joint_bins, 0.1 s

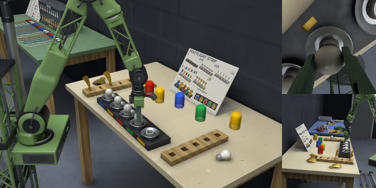R joints -6 22 137 0 21 1, 571 56 75, 0 0 -100, 8 -100 0, 43. Torso joints 547. Base. Camera 581 -1455 959, 0 90 -44, 100 0 0

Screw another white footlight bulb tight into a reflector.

128 128 128 128 129 160 96 128 128 128 128
